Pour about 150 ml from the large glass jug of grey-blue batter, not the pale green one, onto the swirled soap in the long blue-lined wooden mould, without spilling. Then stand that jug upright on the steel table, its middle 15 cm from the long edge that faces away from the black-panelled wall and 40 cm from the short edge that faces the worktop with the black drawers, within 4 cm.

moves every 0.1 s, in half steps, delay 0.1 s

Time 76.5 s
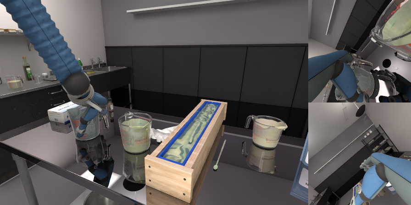C519 R577496318455526585586489549154t526483696i537667698m507668700r478668694e548399191 L421590432458588522477513404117t527494698i537348703m507353699r478348694e400439344

L496486498
L498472498
L500452498
L504428496502502498500
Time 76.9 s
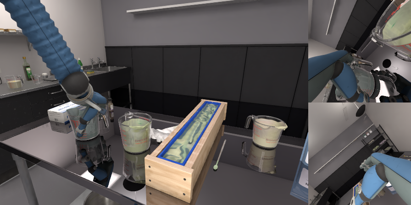C519 R577496318455526585586489549154t526483696i537667698m507668700r478668694e548399191 L421588432459588522477513404117t529494698i537349703m507353700r478349694e400438344

L509412493500504498500t496475500
L520396482498506496500
L529390475499508494500
L541384468497510492500
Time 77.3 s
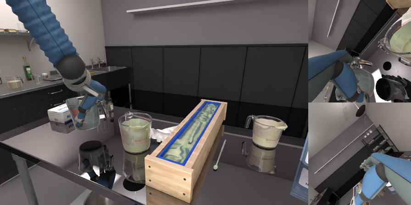C519 R577496318455526585586489549154t526483696i537667698m507668700r478668694e548399191 L424574430462589524474515405117t528494699i537349703m507353700r478349694e398426340

L548388462497514492500
L552390461495514489500
L557398455495516487500
L563414452493516487500t495475499m501508500r501502500
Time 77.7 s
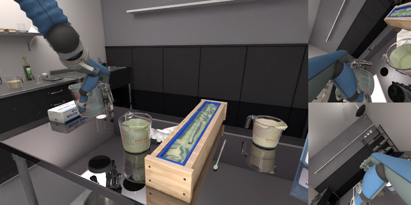C519 R577496318455526585586489549154t526483696i537667698m507668700r478668694e548399191 L434555424470592526466515407117t528494699i537349703m507353700r478349694e393410333

L573434447491516485500
L586456442488518483500
L593472437486518481500
L597482435486520481500
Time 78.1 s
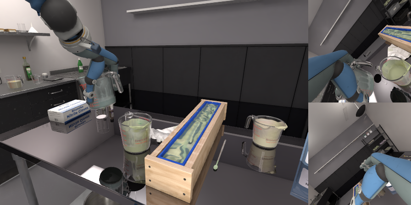C519 R577496318455526585586489549154t526483696i537667698m507668700r478668694e548399191 L449545414482595524457514411117t527494698i537349703m507353700r478348694e388400328

L599486435486520479500
L601486435486520479500
L601486433486520477500
L601486435486520477500
